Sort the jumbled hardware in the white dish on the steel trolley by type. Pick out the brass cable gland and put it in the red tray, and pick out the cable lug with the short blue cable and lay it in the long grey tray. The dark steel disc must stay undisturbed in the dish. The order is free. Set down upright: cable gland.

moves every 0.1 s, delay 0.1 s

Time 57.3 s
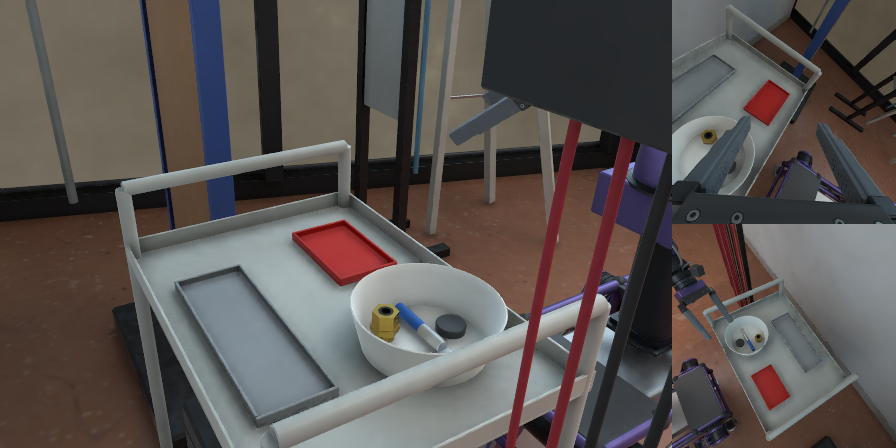C528 R540556423450564558555472579080e619481452

hold
R498503498499499500500
R496509495497497499500
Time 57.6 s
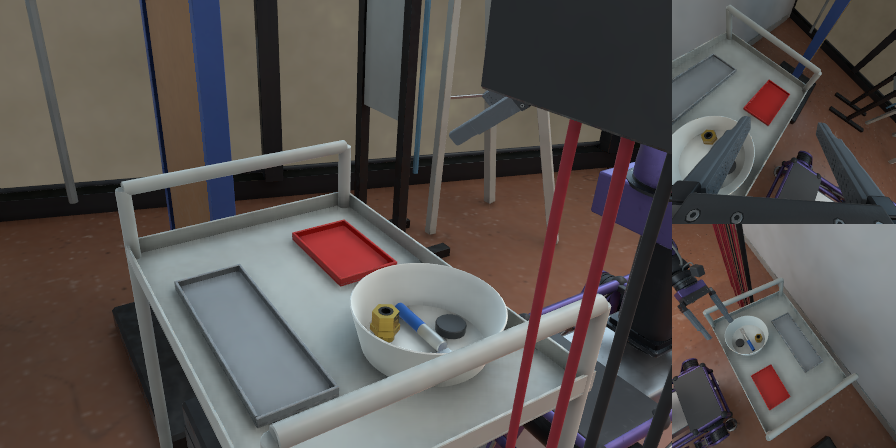C528 R540556423450564558555473579080e619481452

R492517491494494498500
R488525486491490496500
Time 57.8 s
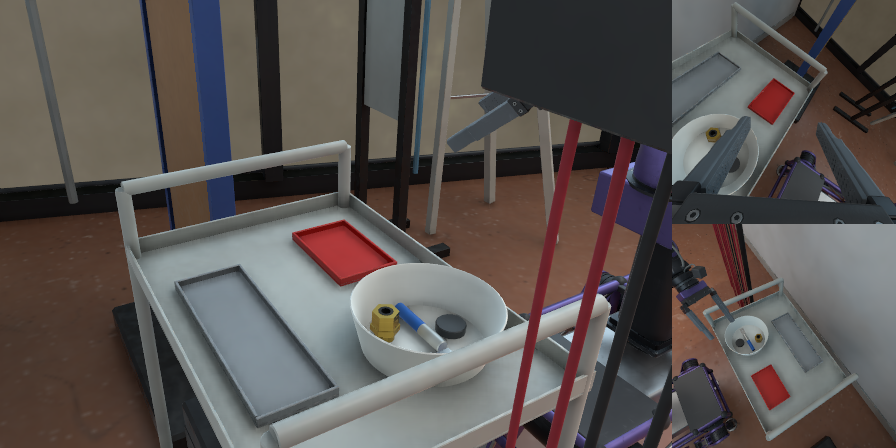C528 R538558421449567554553475581080e619481452

R485531482489488495500
R484534481488488494491
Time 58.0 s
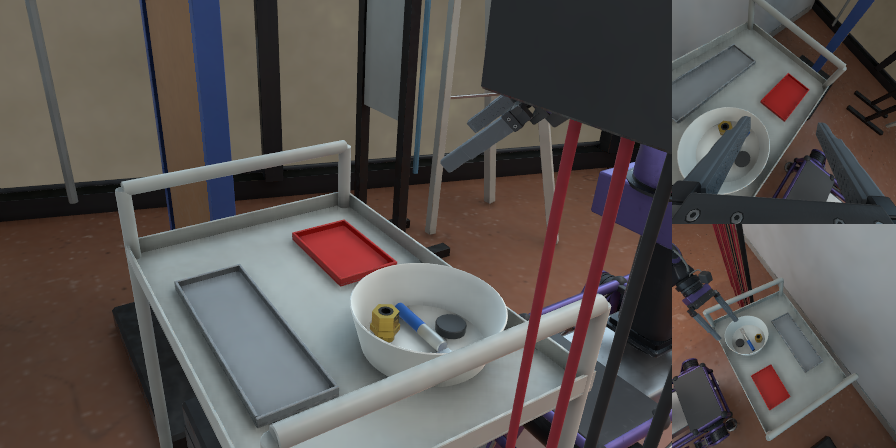C528 R535564418447572545545479587080e618481452

R483536481488487492500
R483537481489487491483
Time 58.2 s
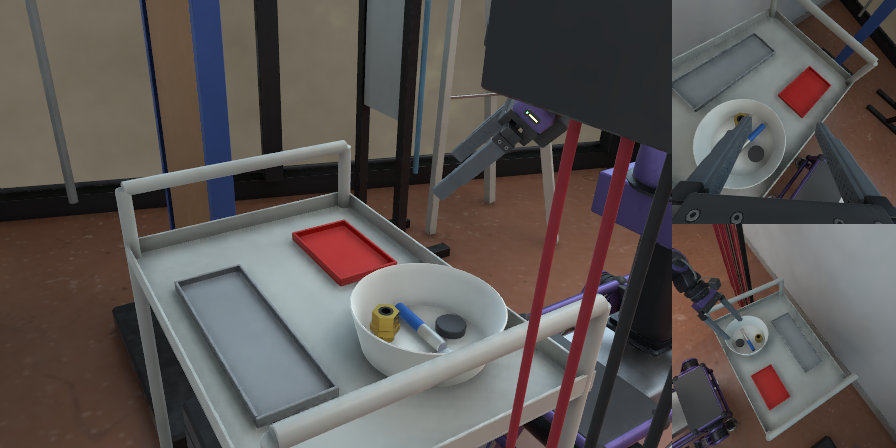C528 R532572414447578534536485592071e616481452

R484538481490487490500
R485539482490487489490
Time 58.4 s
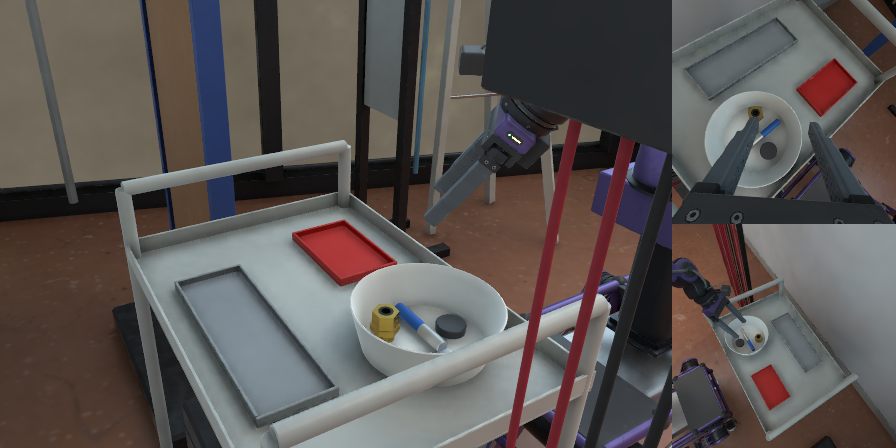C528 R528580410450584522526490596060e612483452

R485538485491487489500
R486536487493488489500
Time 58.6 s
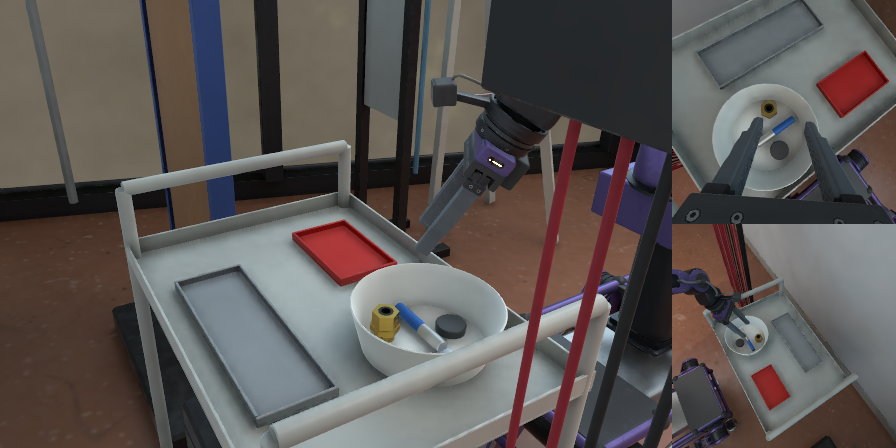C528 R524589406455589512516495599050e606485452

R489531492495491491500
R492523496497494494500
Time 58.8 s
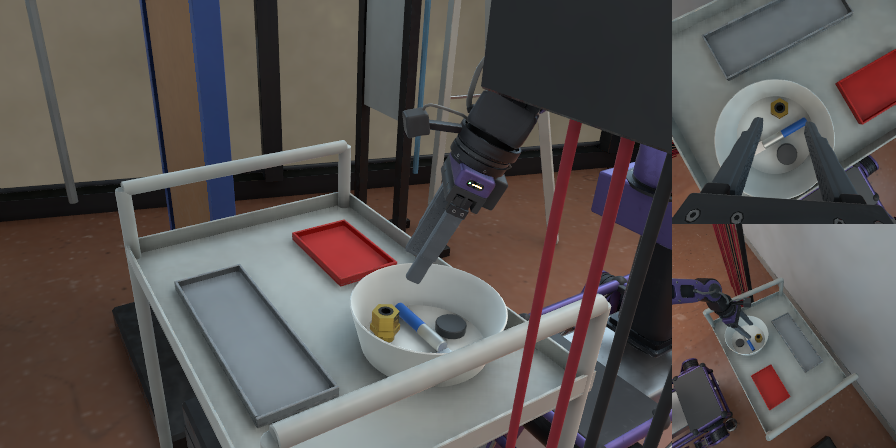C528 R521597403462592504508498600050e599488452

R496513498499497496500
R499505499
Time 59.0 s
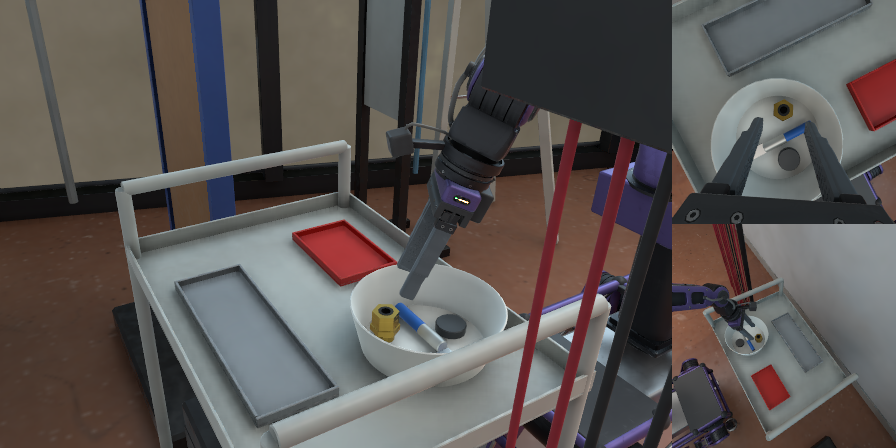C528 R520601403465594502504500600050e595491452

hold
R500500501
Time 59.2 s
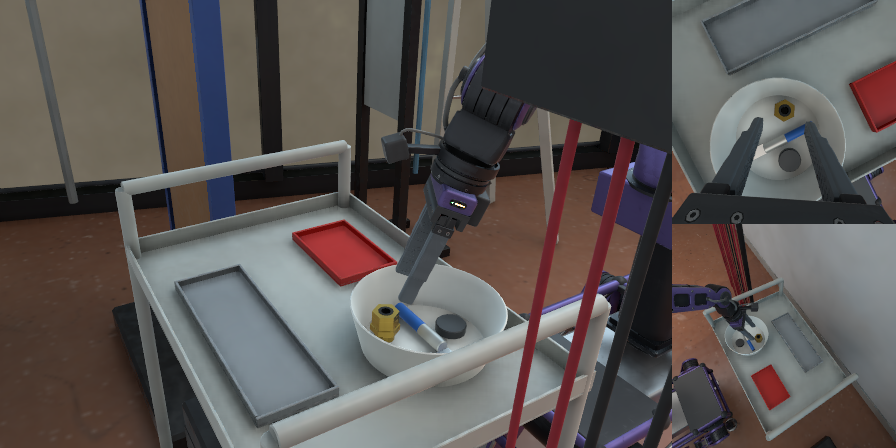C528 R520601403466594501503500600050e593492452

hold
hold
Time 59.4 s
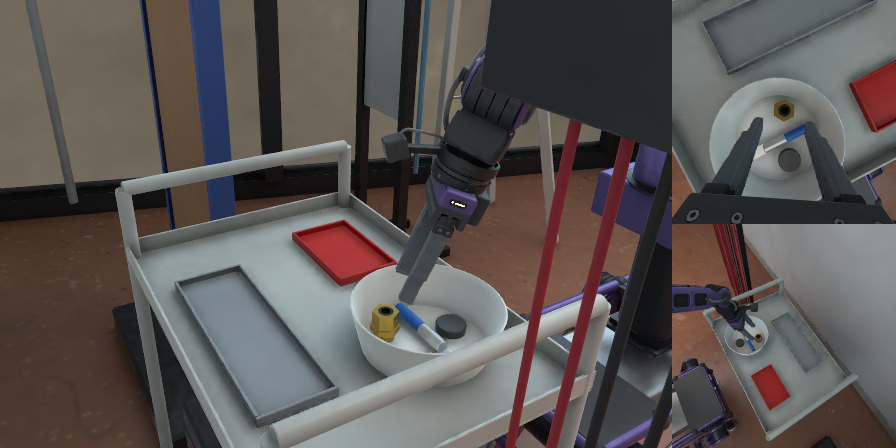C528 R520601403466594501503500600050e593492452

R497507500499499500500
R493515500
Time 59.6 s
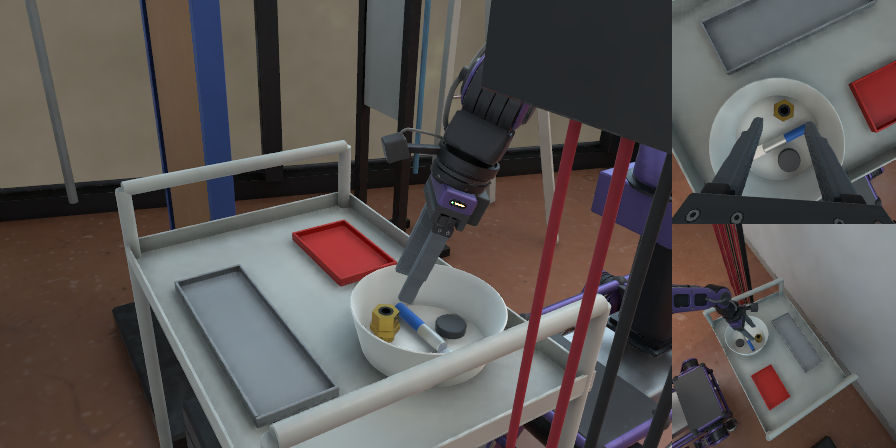C528 R520602403466594501503500600050e593492452

R490523500500498500500
R489526500
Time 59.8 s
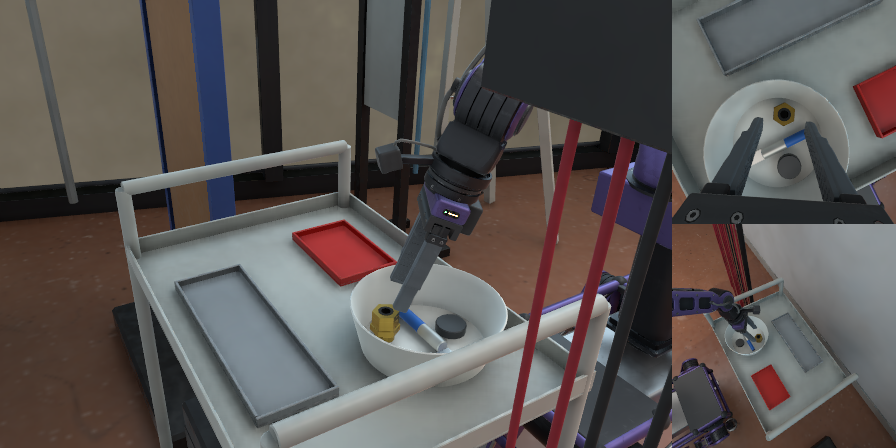C528 R518606403466594500502500600050e591494452

R492522500
R495515500
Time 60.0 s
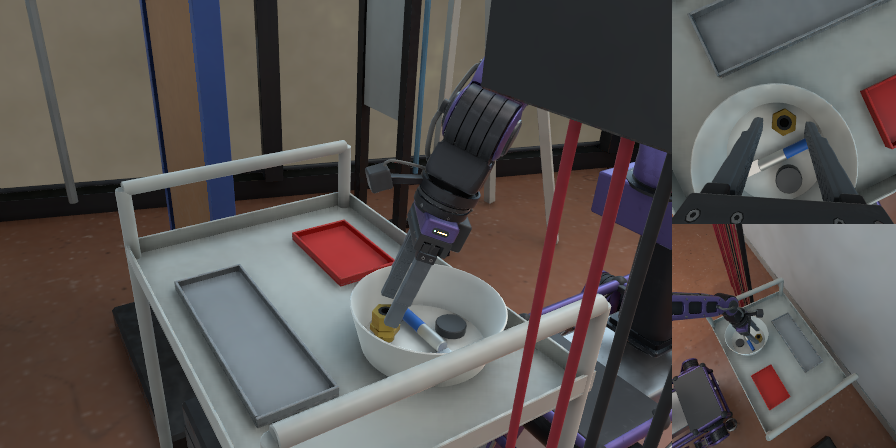C528 R515612403466594500501500600050e588497450

R498507500
hold
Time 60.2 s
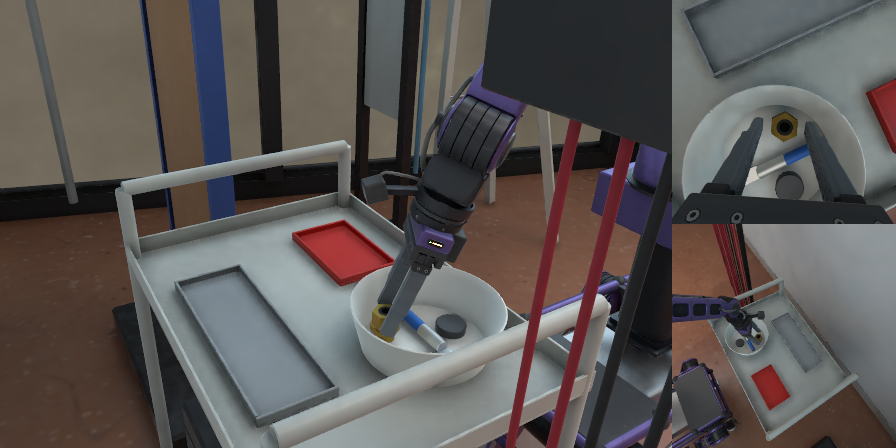C528 R515614403466594500501500600050e586499449

hold
R500500500500500501460
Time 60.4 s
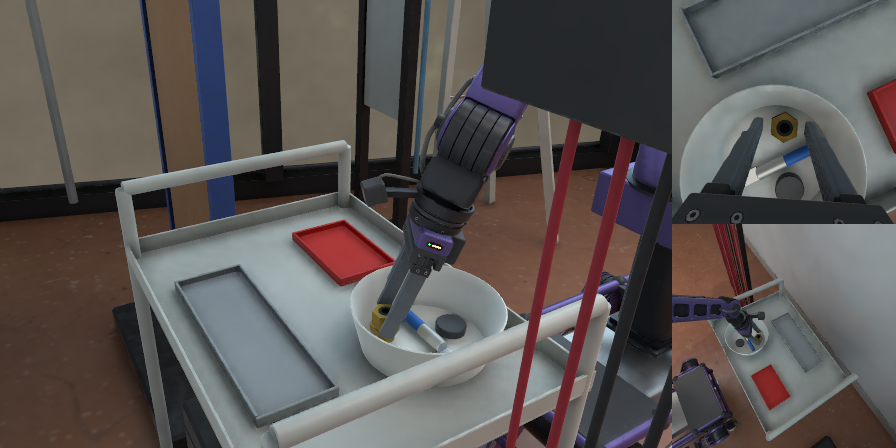C528 R515614403466594500501500600050e586499449

R500500500500500501460
R500499500500500500460
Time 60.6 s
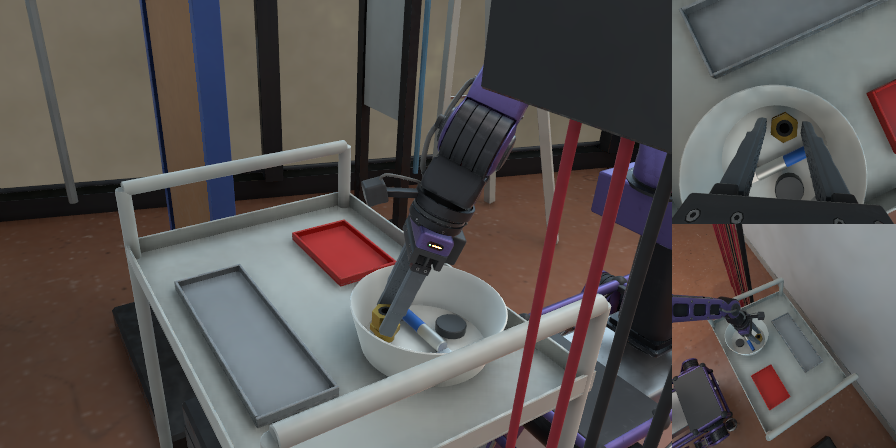C528 R515615403465594500501500600034e586499449

R500500500500500500471
hold
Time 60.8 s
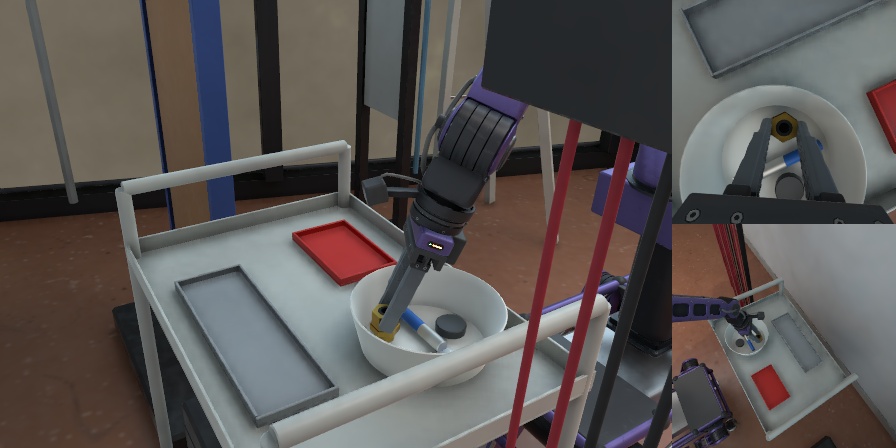C528 R515614403466594500501500600029e586499449

hold
hold
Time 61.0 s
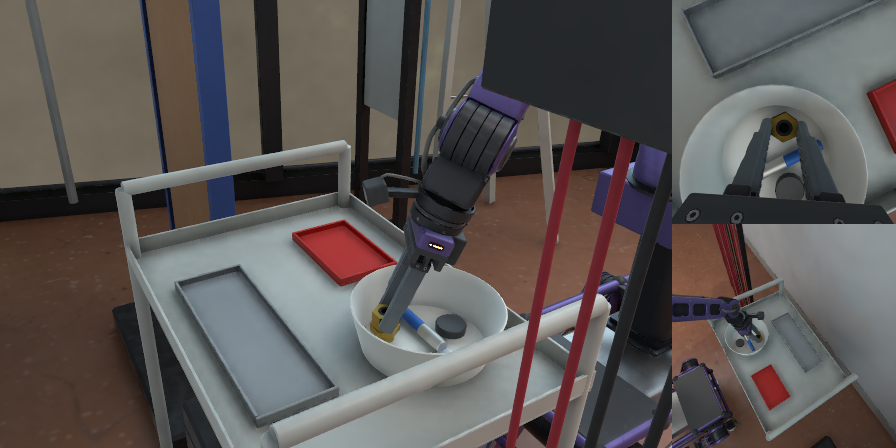C528 R515614403465594500501500600029e586499449

R499491500
R499481500
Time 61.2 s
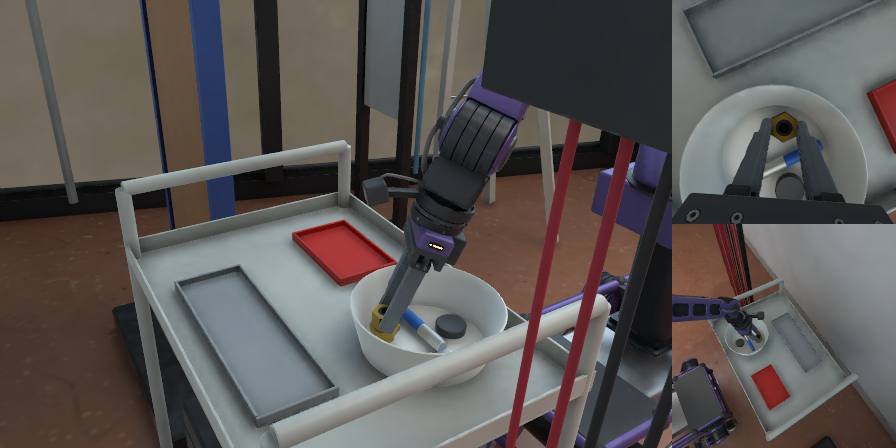C528 R515614403465594500501500600029e586499449

R499467503
R498459508500501499500
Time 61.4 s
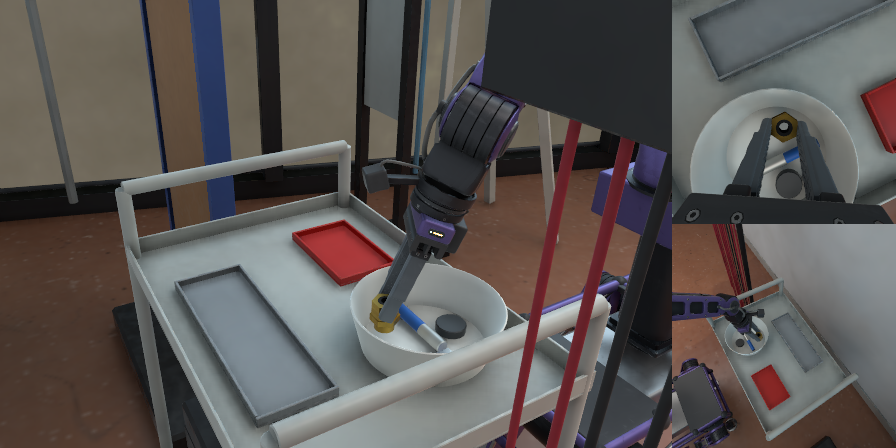C528 R514609403465594500501500600029e587497450

R494460522500502499500
R490469537500504500500
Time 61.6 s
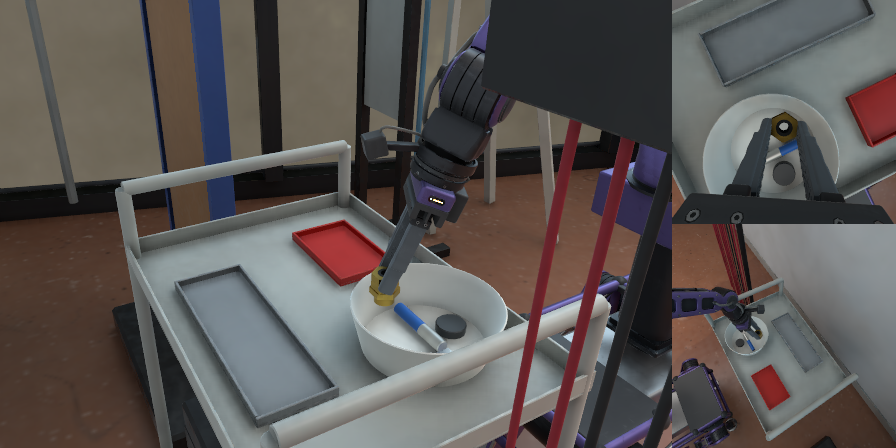C528 R514599406466594500502501600029e590494454

R488481548500504500500
R487492551500504500500
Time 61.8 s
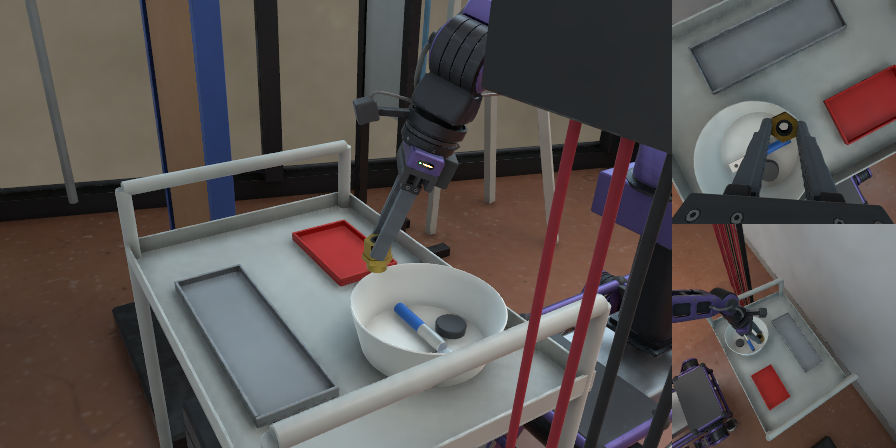C528 R511593415465594501505501600029e593490459

R486499553500504500500
R487502553500504500500
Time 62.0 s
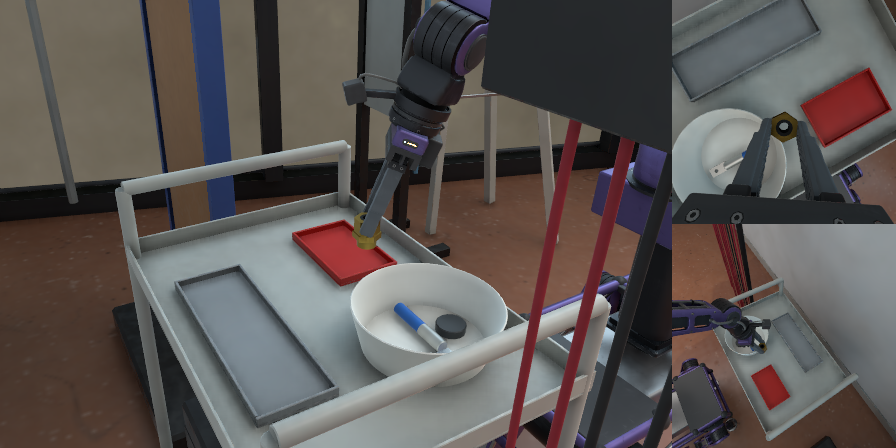C528 R509592427466594502508501600029e594488465

R487506553500505500500
R488512551501505500500
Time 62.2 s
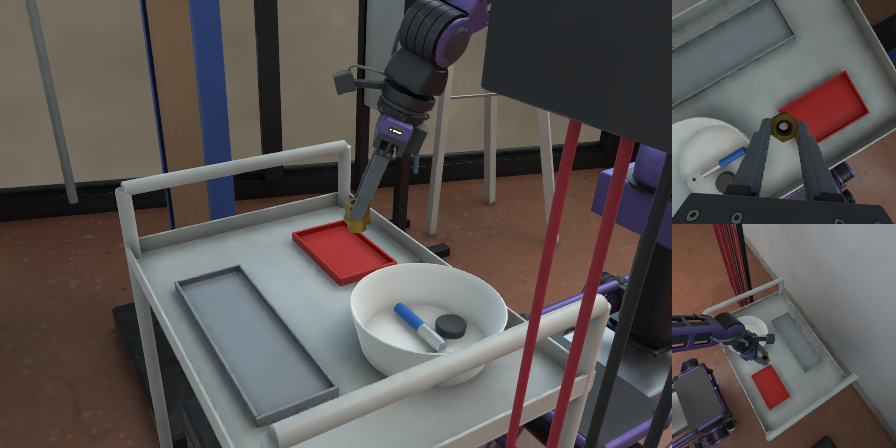C528 R506593438466594503511501599029e594487469

R489522543501504500500
R492530533500503500500
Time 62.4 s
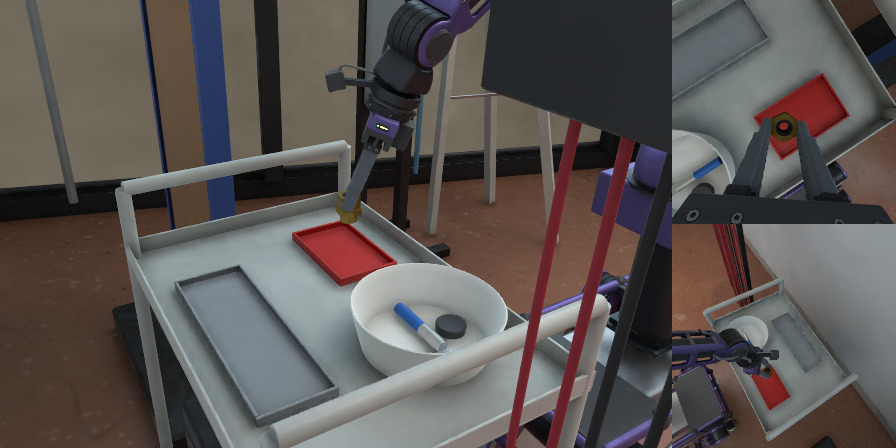C528 R503596449466594505515500599029e593487473

R496528519500502500500
R499520508
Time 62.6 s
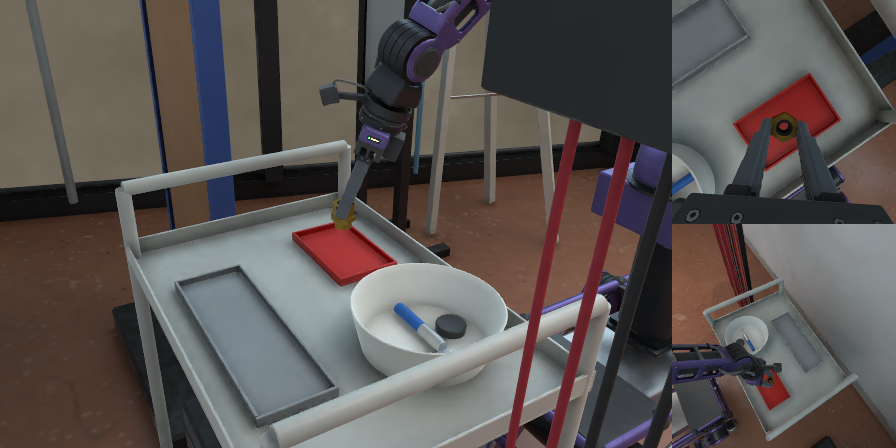C528 R502604456466594505517500599029e589490475

R500511501
hold
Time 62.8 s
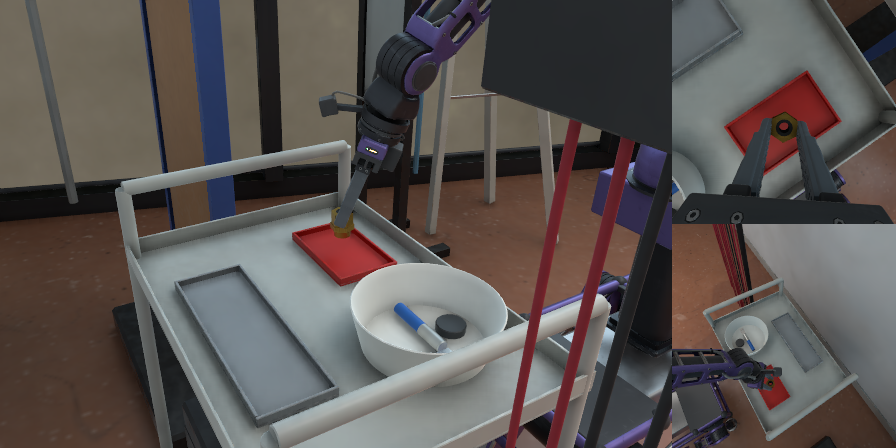C528 R502607456466594506517500599029e587491475

hold
hold
R500504500500501500500
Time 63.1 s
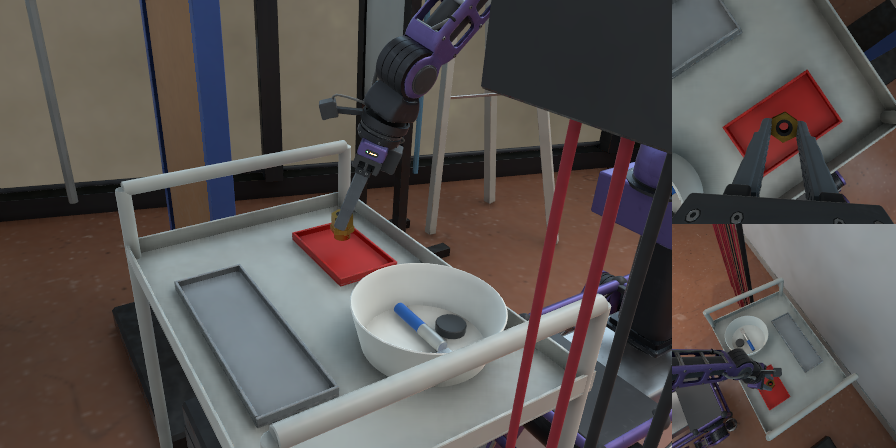C528 R502608456466594506517500599029e587492475

R500509500
R500513500
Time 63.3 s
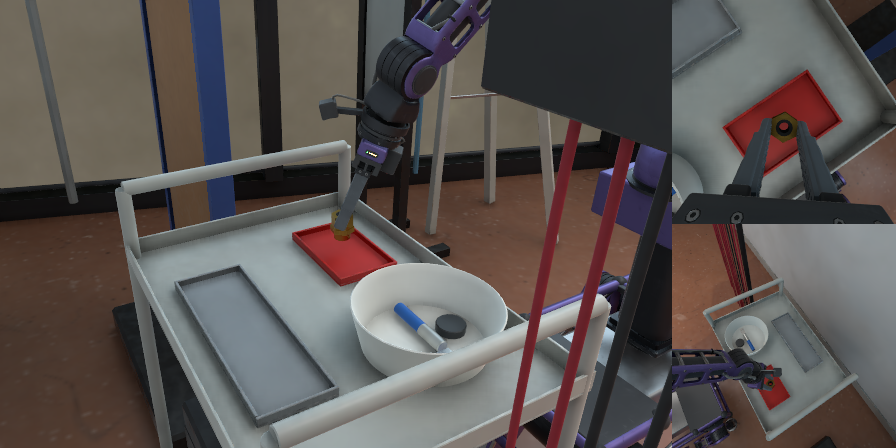C528 R502608456466594506518500598029e586492474

R500514500
R500511500
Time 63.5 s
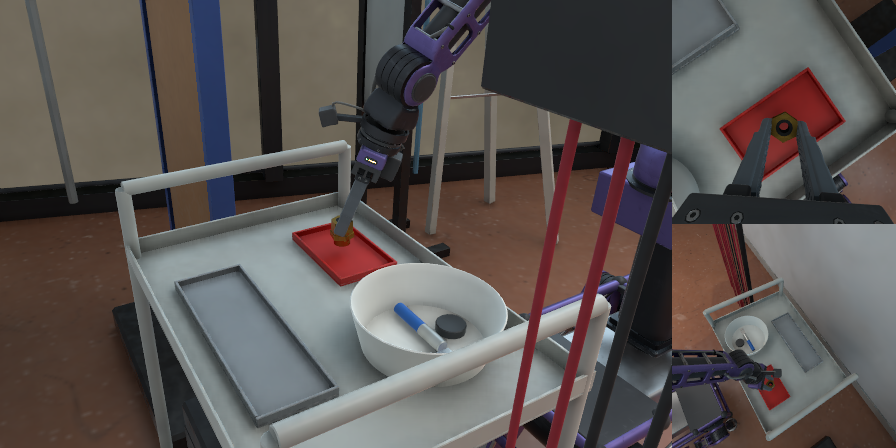C528 R502611456466594506518500598029e585493474

R500507500
hold
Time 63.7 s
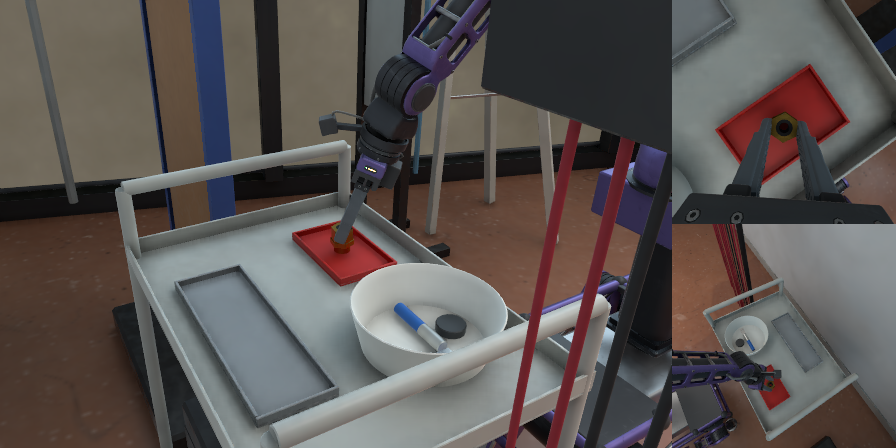C528 R501614456466594506518500598029e584494473

hold
R500501500500500500521
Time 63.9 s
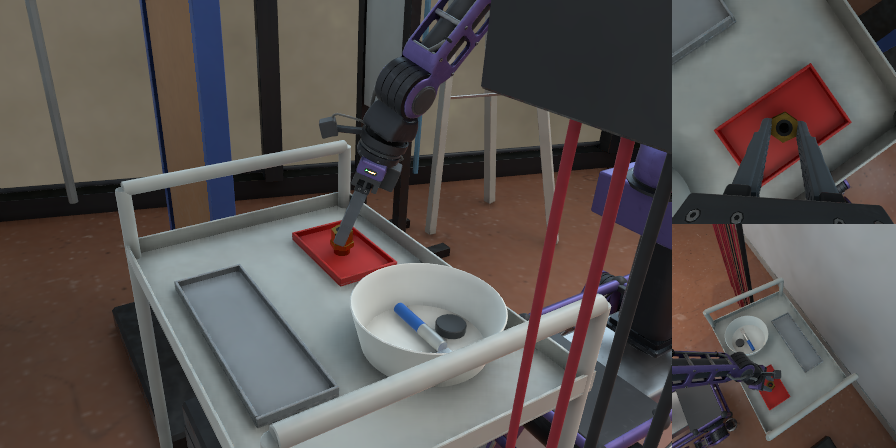C528 R501614456466594506518500598029e583494473

hold
hold
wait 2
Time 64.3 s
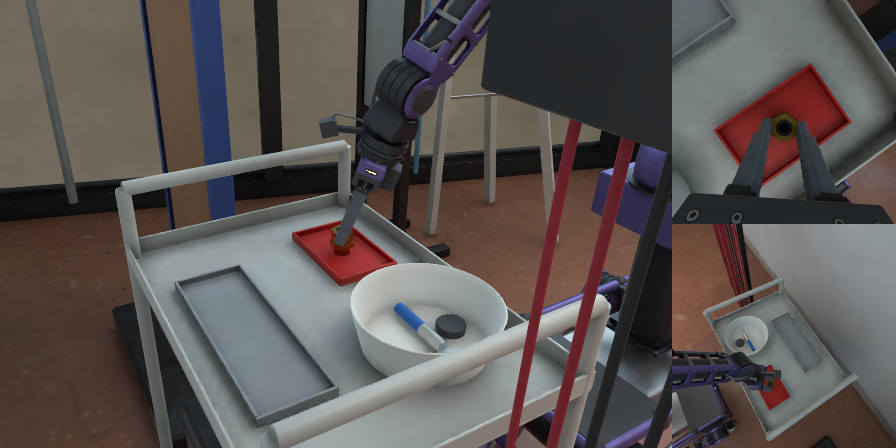C528 R501614456466594506518500598029e583494473

hold
hold
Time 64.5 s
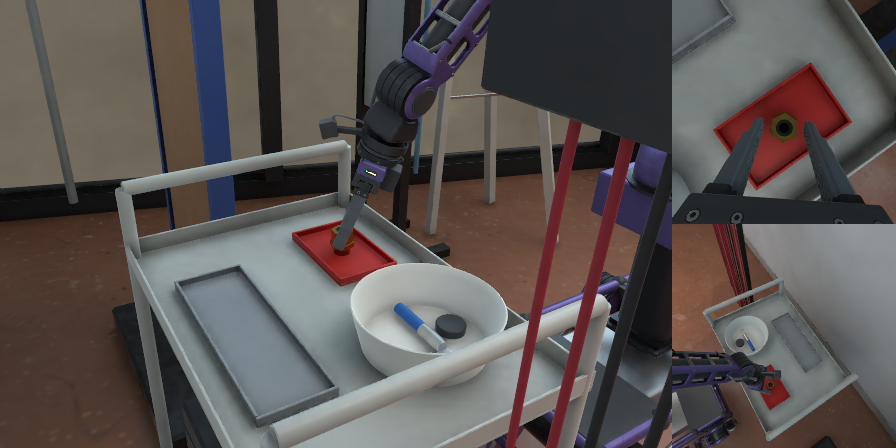C528 R502615456466594506518500598050e583495473

hold
R500498499
R501492499
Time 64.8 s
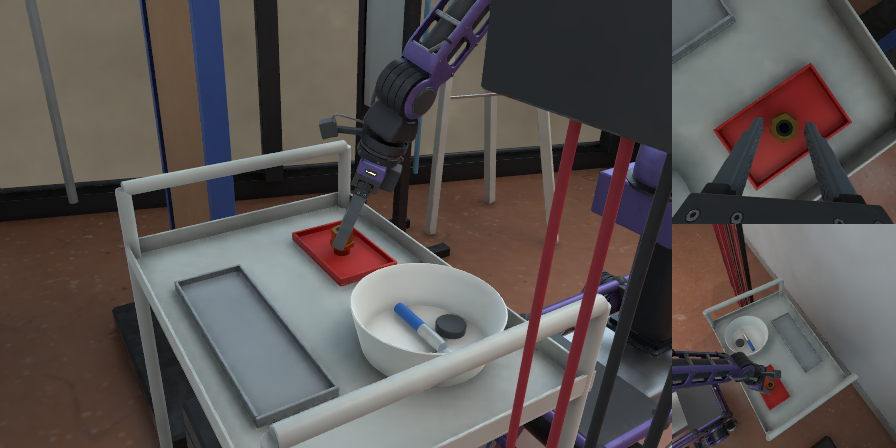C528 R502615456466594506518500598050e583495473

R503484498500501500500
R507476494499506501500
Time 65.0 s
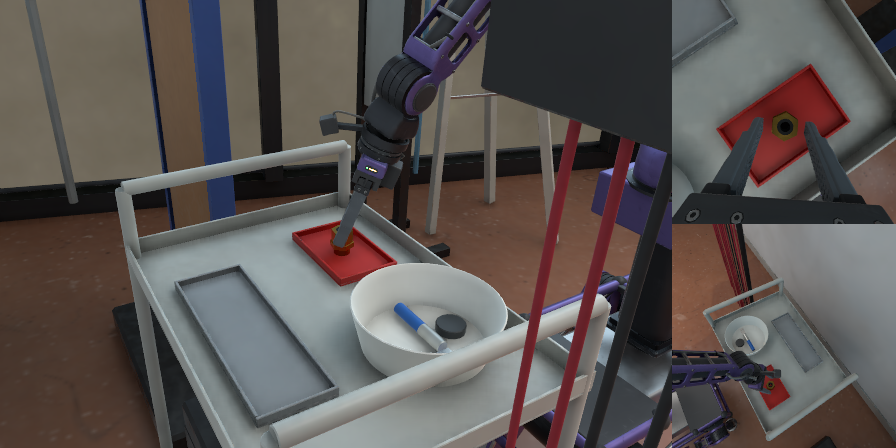C528 R502612456466594506518500598050e584494473

R511472488498511501500
R516475478498515501500
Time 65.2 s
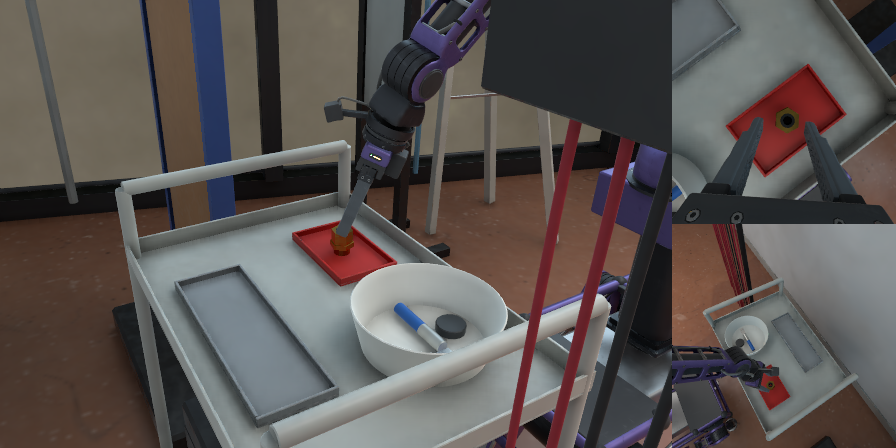C528 R504607454466594507524502597050e587491473

R519482471498517500500
R519489465498518501500
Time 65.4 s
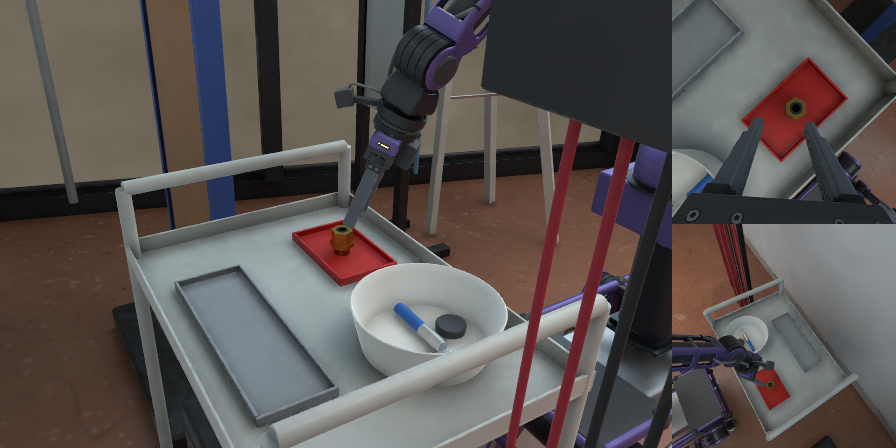C528 R508602449466594509535504593050e592488470

R519495464498518501494
R519499463498518501500
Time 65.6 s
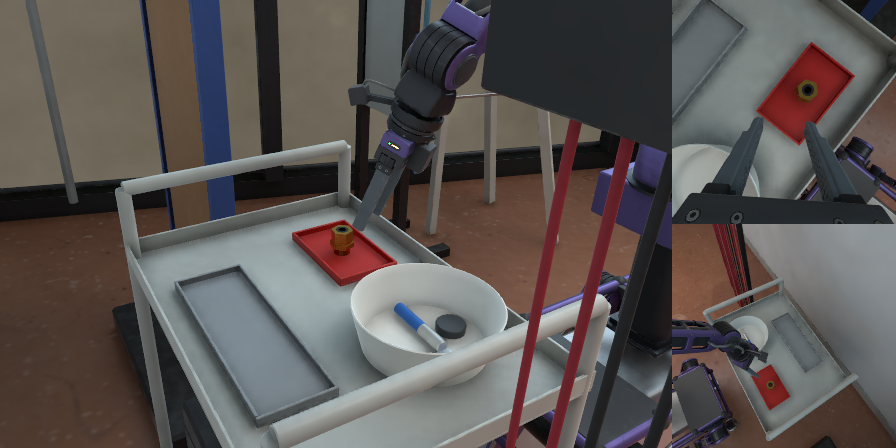C528 R512600441467594512548506588048e595487465

R519501463498518501493
R519502462498518501500
